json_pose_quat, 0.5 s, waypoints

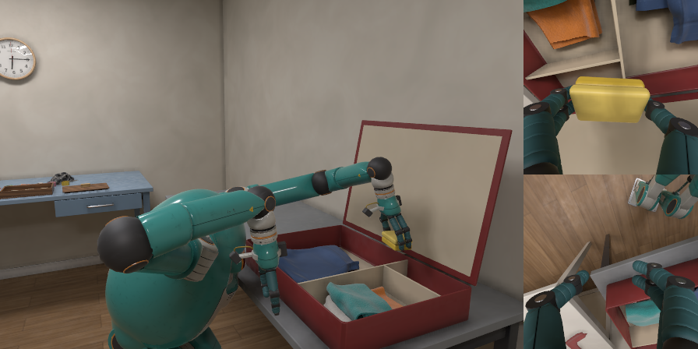R 309 -284 161, 13 5 -99, -30 96 1, 61, tips 0 -40 145, 12 39 147, -12 39 146. L 639 115 186, 27 10 -96, -34 94 0, 86, tips 0 50 146, 12 -52 148, -12 -53 147. Base. Camera 432 -1102 608, -18 97 -18, 98 18 0
{"right": {"position": [0.309, -0.284, 0.161], "rotation": [0.067, -0.149, 0.986, 0.015], "gripper": 0.061, "thumb": [0.000, -0.040, 0.145], "index": [0.012, 0.039, 0.147], "middle": [-0.012, 0.039, 0.146]}, "left": {"position": [0.639, 0.115, 0.186], "rotation": [0.145, -0.169, 0.975, 0.024], "gripper": 0.086, "thumb": [0.000, 0.050, 0.146], "index": [0.012, -0.052, 0.148], "middle": [-0.012, -0.053, 0.147]}, "base": [0.000, 0.000, 0.000]}

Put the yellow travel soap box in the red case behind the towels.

{"right": {"rotation": [0.067, -0.149, 0.986, 0.016], "gripper": 0.062, "thumb": [0.000, -0.039, 0.145], "index": [0.012, 0.038, 0.147]}, "left": {"position": [0.716, 0.045, 0.150], "rotation": [0.145, -0.249, 0.957, 0.020], "gripper": 0.071, "thumb": [0.000, 0.034, 0.145], "index": [0.012, -0.040, 0.148], "middle": [-0.012, -0.039, 0.147]}}
